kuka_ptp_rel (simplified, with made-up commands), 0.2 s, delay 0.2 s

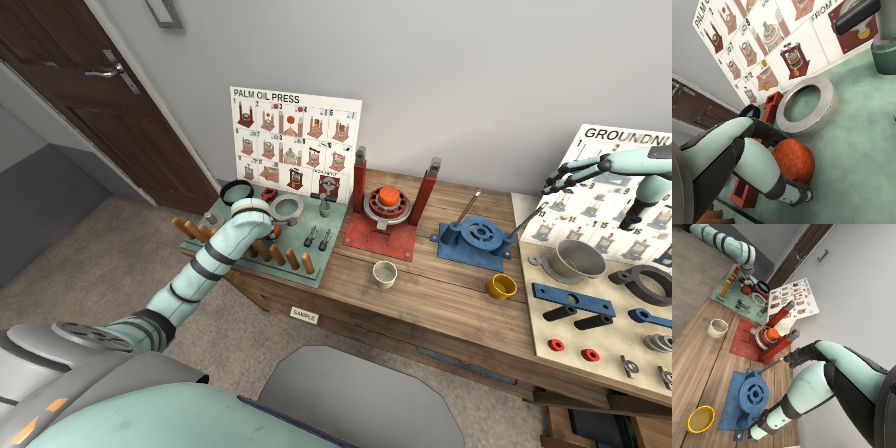R joints 56 81 -25 111 132 -87 9, 466 -254 293, -1 0 -100, 50 87 0, 81, tips 13 -10 103, 18 89 104, 3 90 105. L joints 11 36 -9 122 44 -118 100, 435 345 29, 0 0 -100, -77 -64 0, 61, tips 13 -2 104, 18 -76 105, 4 -76 105. Torso joints 216. Base. Head 18 46. Camera 149 24 568, 54 21 -81, 30 -95 -5

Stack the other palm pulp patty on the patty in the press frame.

L: PTP_REL {A1 0.37, A2 -0.44, A3 0.78, A4 0.81, A5 1.13, A6 -1.94, A7 0.20}
L: GRIP(35.8)
L: SET_thumb({thumb_x 0.5, thumb_y -11.4, thumb_z -1.6})
L: SET_index({index_x 0.0, index_y 7.8, index_z -1.0})
L: SET_middle({middle_x 0.0, middle_y 5.8, middle_z -1.0})
